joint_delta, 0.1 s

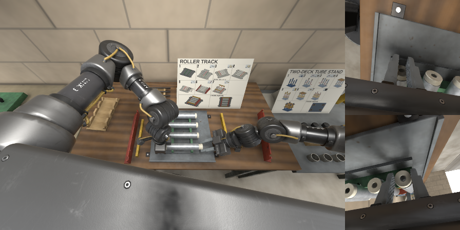R joints 67 47 -107 121 -30 -4 49, 343 -106 54, -11 70 -71, -99 -17 0, 31. L joints 85 5 -119 130 -70 -23 132, 306 98 49, 0 0 -100, 98 17 0, 16. Torso joints 820. Base. Head 10 57. Camera 119 12 662, 53 10 -84, 18 -98 0

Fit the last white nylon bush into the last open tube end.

R496486503503500486510469 B500500500
